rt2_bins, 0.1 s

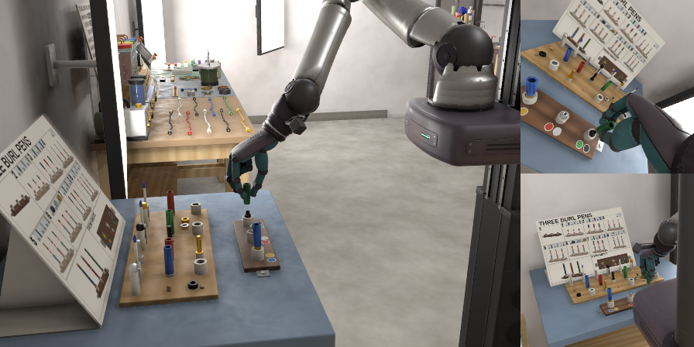R 503 -29 94, 5 -1 -100, 100 8 5, 7, tips 15 35 124, 24 56 125, 7 57 125, -10 43 56, -22 42 51. Base. Camera 542 1093 514, -6 -95 -32, -100 7 -1

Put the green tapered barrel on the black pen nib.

0 128 128 128 128 128 128 255 128 128 128 128 128 128 128 128 128 128 128 128 128 128 128 128 128 128
